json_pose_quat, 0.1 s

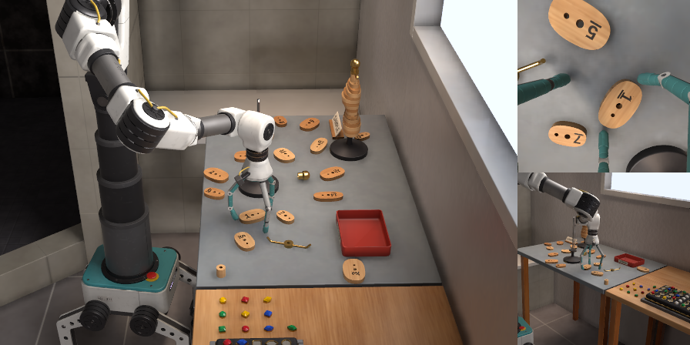R 475 -232 18, -1 0 -100, -54 84 0, 103, tips 0 -58 200, 50 29 200, -50 29 200. Base. Camera 720 -1942 1285, -12 83 -54, 99 14 0
{"arm": {"position": [0.475, -0.232, 0.018], "rotation": [0.004, 0.279, -0.960, -0.001], "gripper": 0.103, "thumb": [0.000, -0.058, 0.200], "index": [0.050, 0.029, 0.200], "middle": [-0.050, 0.029, 0.200]}, "base": [0.000, 0.000, 0.000]}

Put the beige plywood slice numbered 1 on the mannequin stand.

{"arm": {"position": [0.475, -0.232, 0.017], "index": [0.051, 0.029, 0.200], "middle": [-0.051, 0.029, 0.200]}}
